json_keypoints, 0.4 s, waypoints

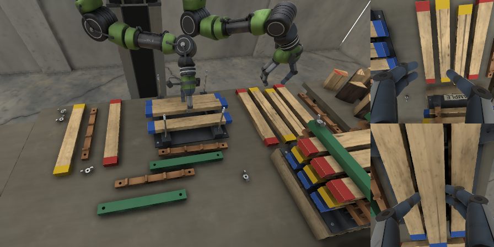R 359 176 89, 0 0 -100, -100 1 0, 44, tips 0 -30 144, 12 31 146, -12 31 146. L 397 522 203, 0 0 -100, 17 99 0, 55, tips 0 37 145, 12 -36 146, -12 -35 146. Base. Camera 926 48 629, -64 14 -75, 18 98 3
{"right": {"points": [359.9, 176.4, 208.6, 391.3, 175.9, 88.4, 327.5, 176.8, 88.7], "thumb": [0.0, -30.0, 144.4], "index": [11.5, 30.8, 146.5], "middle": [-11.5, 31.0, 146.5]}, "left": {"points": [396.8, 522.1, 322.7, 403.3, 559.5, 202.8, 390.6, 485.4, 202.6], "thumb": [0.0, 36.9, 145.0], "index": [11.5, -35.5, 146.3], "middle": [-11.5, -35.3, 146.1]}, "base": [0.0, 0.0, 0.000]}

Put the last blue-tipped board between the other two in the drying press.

{"right": {"points": [359.5, 176.8, 207.0, 383.9, 177.2, 86.9, 333.9, 177.6, 87.1], "thumb": [0.0, -5.6, 136.7], "index": [11.5, 8.8, 140.5], "middle": [-11.5, 10.1, 141.3]}, "left": {"points": [396.6, 521.8, 323.7, 403.3, 558.8, 203.6, 390.0, 484.2, 203.8], "thumb": [0.0, 37.1, 145.1], "index": [11.5, -35.6, 146.3], "middle": [-11.5, -35.0, 146.2]}, "base": [-0.7, 0.4, 0.000]}
